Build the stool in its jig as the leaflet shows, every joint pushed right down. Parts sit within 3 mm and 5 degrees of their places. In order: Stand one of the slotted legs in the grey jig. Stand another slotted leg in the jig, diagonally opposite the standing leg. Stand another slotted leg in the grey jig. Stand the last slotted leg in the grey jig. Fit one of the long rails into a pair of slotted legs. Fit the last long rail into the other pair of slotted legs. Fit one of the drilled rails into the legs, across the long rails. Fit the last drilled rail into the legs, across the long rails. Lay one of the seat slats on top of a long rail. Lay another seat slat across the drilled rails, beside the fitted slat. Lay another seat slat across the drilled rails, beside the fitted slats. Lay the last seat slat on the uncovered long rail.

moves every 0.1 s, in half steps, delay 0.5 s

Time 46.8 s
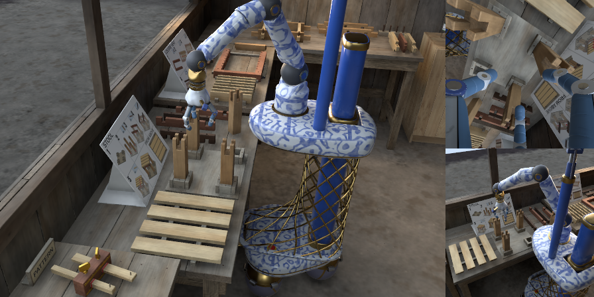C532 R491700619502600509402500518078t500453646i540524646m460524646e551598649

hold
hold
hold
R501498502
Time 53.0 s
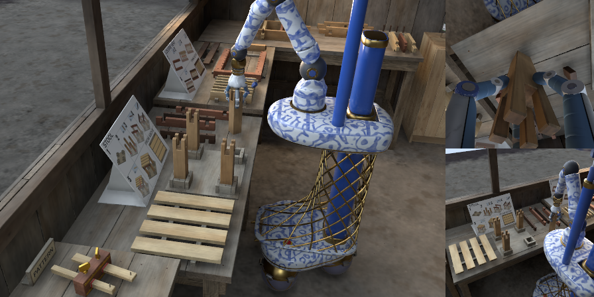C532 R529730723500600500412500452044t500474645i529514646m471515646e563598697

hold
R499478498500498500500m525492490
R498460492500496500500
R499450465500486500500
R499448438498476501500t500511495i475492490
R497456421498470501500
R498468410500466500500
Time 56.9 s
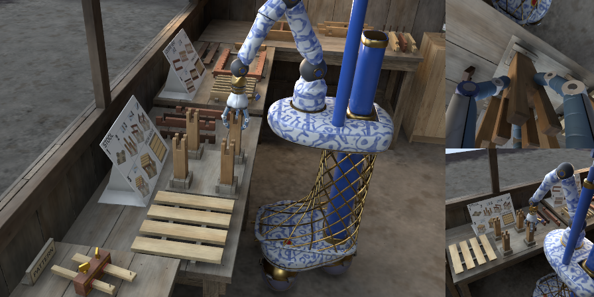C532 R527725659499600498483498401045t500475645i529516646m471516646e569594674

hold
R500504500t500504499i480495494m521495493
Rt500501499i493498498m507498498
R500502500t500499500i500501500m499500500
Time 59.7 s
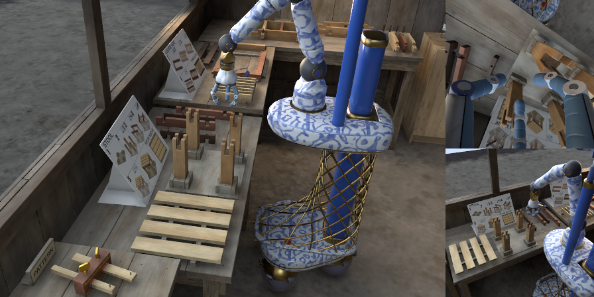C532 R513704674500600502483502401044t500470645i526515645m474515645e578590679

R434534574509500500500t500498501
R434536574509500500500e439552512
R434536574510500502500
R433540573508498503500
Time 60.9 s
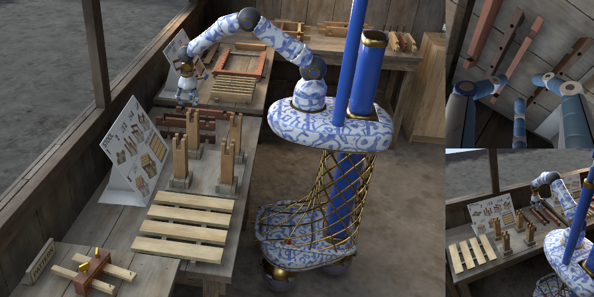C532 R472731723504598518486518403044t500470646i526515647m474515647e536623692

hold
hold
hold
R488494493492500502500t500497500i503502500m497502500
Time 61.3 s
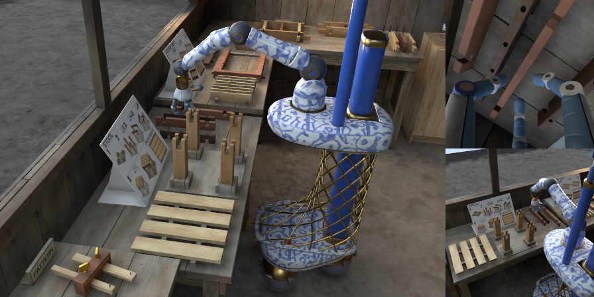C532 R467747729504598520485520403044t500470646i526515647m474515647e528638696

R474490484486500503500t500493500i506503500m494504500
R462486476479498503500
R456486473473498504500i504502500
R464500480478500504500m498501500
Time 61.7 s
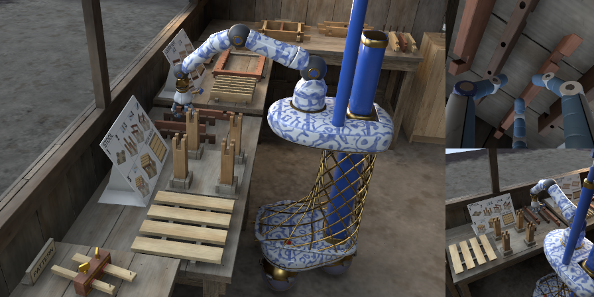C532 R467749729504598521485521403044t500470646i526515647m474515647e527641696

R479516488487500502500
R490514494494500501500
hold
hold
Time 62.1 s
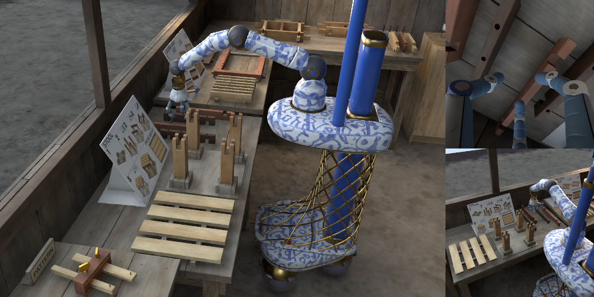C532 R460747724501600508486509401056t500464647i531518647m469518647e527643699

hold
R489494492
R478488486
R471486481
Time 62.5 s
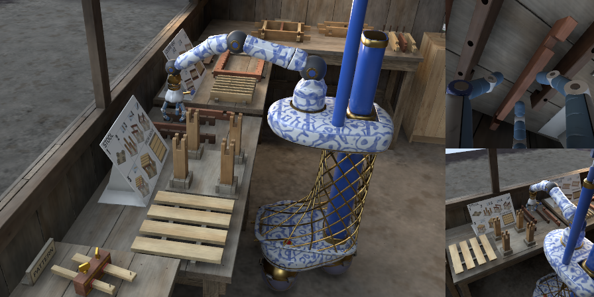C532 R456749722500600500486500401058t500463647i532518647m468519647e526650703

R467490478
R475504485
R488518493
R496514497
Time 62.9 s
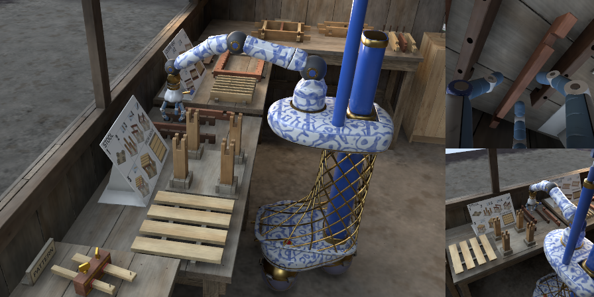C532 R454748721500600500486500401058t500463647i532518647m468519647e525650703

hold
hold
R500512500t500503500i497498500m502499500
R498526501t500505500i495497500m504497500
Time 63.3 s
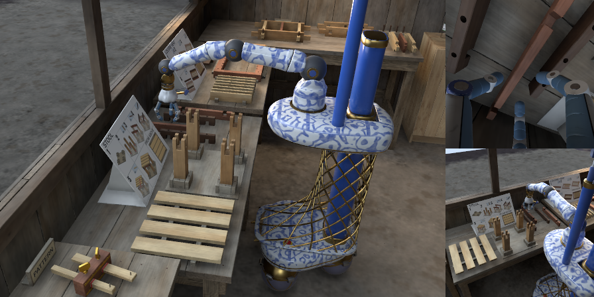C532 R448748718500600500485500401058t500463647i532518647m468519647e523658701

R499540503
R501548502t500505500i495497500m504497500
R500542500t500505500i495497500m504498500
R500530500t500505500i495497500m504498500
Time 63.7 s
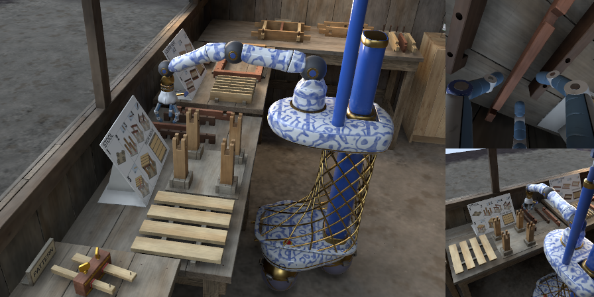C532 R448749717500600500486500401058t500463647i532518647m468519647e523660701

R500514500t500504500m504498500
Rt500506498i492496497m508496497
Rt500501500i499500500m502499500
Rt500504499i494497498m505497498
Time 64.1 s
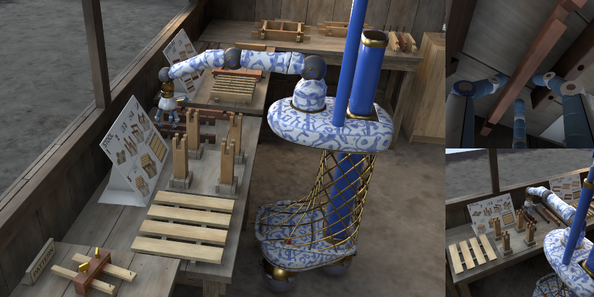C532 R448758718500600499485500401046t500469646i527515647m472515647e522668701

R500500500t500510497i487492494m512493495
Rt500503501i498498501m502499501
Rt500497501i500499502m500500502
Ri501499503m493503503
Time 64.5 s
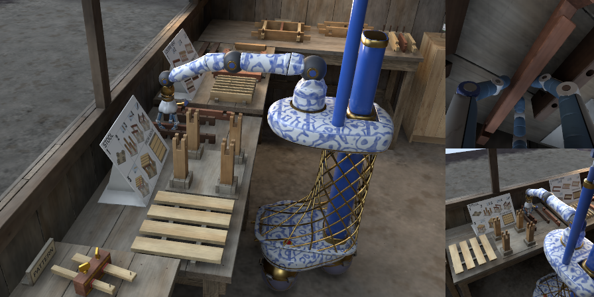C532 R448761718500600500485500401032t500476646i520512646m479512645e522671701

Ri498497501
Rt500503499i497498498m502498499
Rt500513495i486491491m517490492
Rt500522490i476486483m527484484
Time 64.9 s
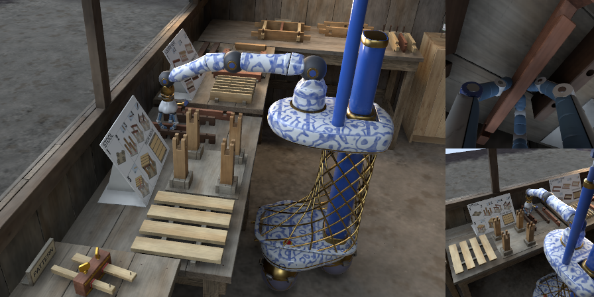C532 R448761718500600500485500401023t500478646i515510645m484510645e522671701

Rt500524487i475484480m527484481
Rt500524487i483485486m516487488
Rt500525487i482485485m518486486
Rt500524488
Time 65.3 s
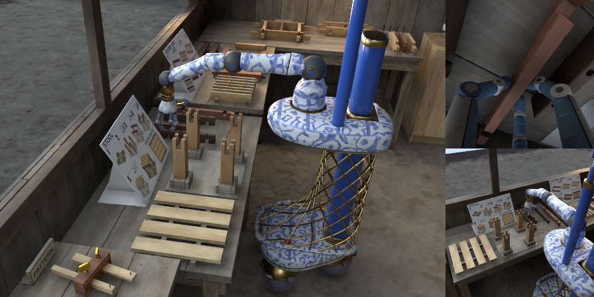C532 R448761718500600500485500401025t500477646i514509646m481511646e522671701

hold
hold
R500478500i482484484
R502454499501502502500
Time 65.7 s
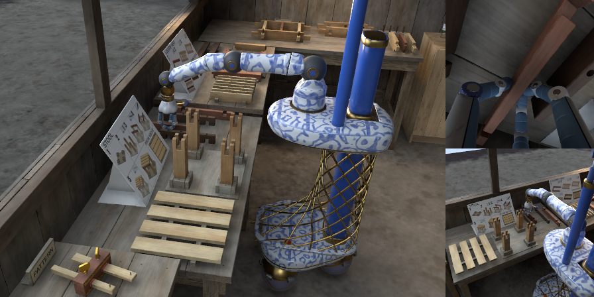C532 R448761718500600500485500401010t500479645i505507642m493507641e522671701

R505430497500504500500
R511408495500506500500
R521398488500510500500t500524487
R531398481499514498500
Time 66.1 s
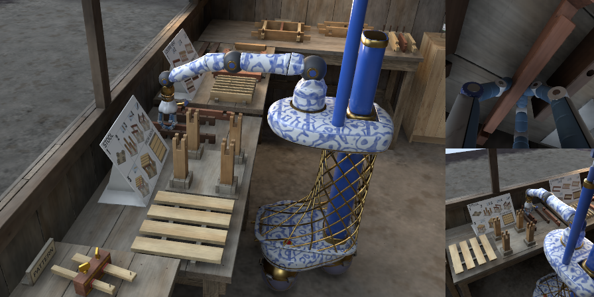C532 R448761718500600500485500401010t500480646i504508642m493508642e522671701

R541404474501522497500e531396472
R552410466501528497500e539396466
R562420459499532498500e548400466
R568430456499534498500
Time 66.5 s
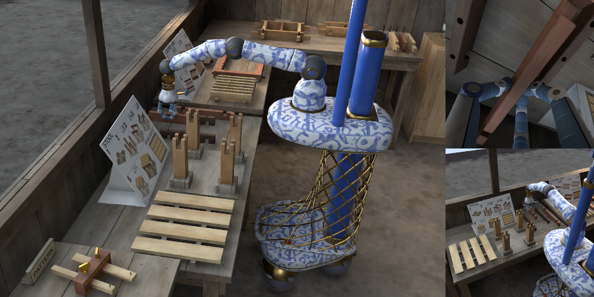C532 R449744717499600500482500402010t500480646i504508642m494508642e524656701

R569440455499536498500
R568450452498536496500
R562454450498538496500
R554456447501538497500
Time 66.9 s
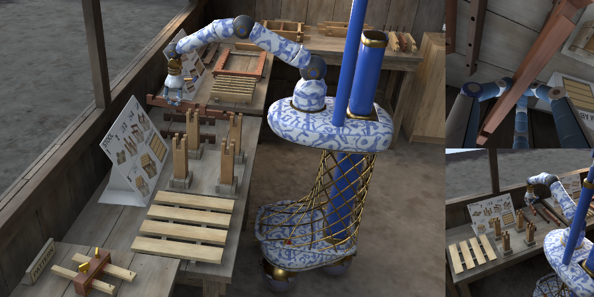C532 R459724710499600500465500406010t500480645i504508642m494508642e531631695

R545454442501538497500
R537454440499538498500
R528456438499536498500
R519456433499536498500
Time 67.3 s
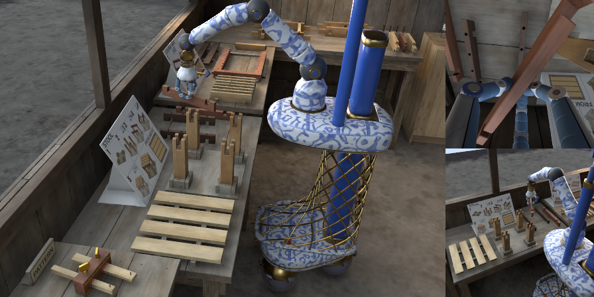C532 R474711699500600500441500419010t500480645i504508642m494508642e543613688

R508456429501536497500
R501456428501536497500
R490456425499536498500
R482458422499536498500
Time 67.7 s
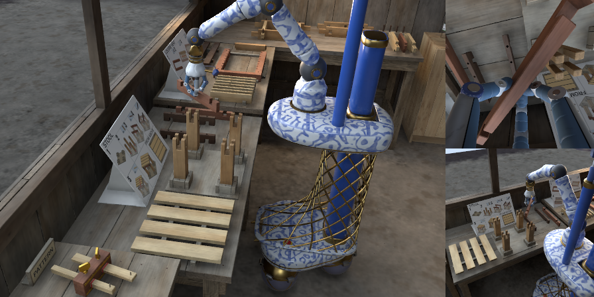C532 R484702686500600500420500440010t500480645i504508642m493508642e554603680

R477462420499536498500
R474468419500536500500
R475478421500536500500
R475494425500534500500
